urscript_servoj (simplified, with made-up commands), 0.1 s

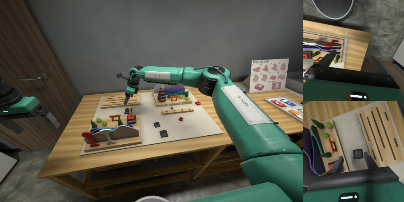R joints 97 13 -101 71 -69 61 -28, 696 68 142, 6 42 -91, 99 -15 -1, 66. L joints 116 74 -96 124 107 -102 51, 432 365 255, 0 0 -100, 0 100 0, 110. Torso joints 545. Base. Head -9 39. Camera 140 -11 567, 76 -13 -63, -16 -99 0
right: servoj([1.6941, 0.2220, -1.7550, 1.2371, -1.2007, 1.0674, -0.4874])
right: rq_move(102)
left: servoj([2.0307, 1.3002, -1.6676, 2.1595, 1.8651, -1.7843, 0.8864])
left: rq_move(0)
set_torso([0.545])
set_base([0.000, 0.000, 0.0000])
set_head([-0.1606, 0.6815])

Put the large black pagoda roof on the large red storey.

right: servoj([1.6224, 0.1960, -1.7737, 1.1788, -1.2373, 1.0099, -0.5123])
set_base([0.000, 0.000, 0.0002])
